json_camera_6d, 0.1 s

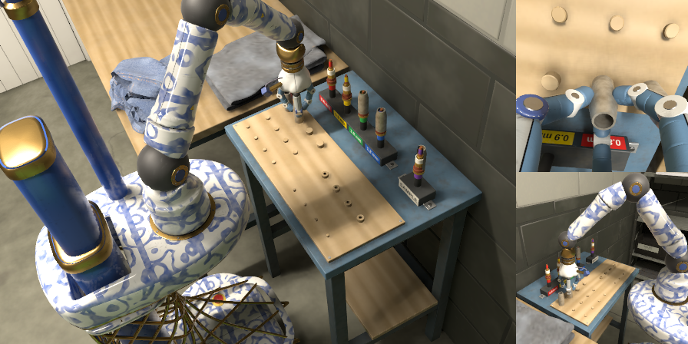R 112 -176 1565, 14 66 74, -6 -74 67, 21, tips 0 -17 146, 16 10 146, -16 9 146. Base. Camera 1101, -14 -66 -74
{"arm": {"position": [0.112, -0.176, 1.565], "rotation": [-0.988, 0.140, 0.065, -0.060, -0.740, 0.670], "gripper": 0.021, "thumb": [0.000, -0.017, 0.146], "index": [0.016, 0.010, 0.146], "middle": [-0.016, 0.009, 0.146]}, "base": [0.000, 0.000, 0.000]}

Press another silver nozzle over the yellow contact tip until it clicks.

{"arm": {"position": [0.110, -0.182, 1.559], "rotation": [-0.988, 0.139, 0.067, -0.058, -0.740, 0.671], "gripper": 0.006, "thumb": [0.000, 0.005, 0.133], "index": [-0.011, -0.007, 0.126], "middle": [0.011, -0.006, 0.127]}, "base": [0.000, 0.000, 0.000]}
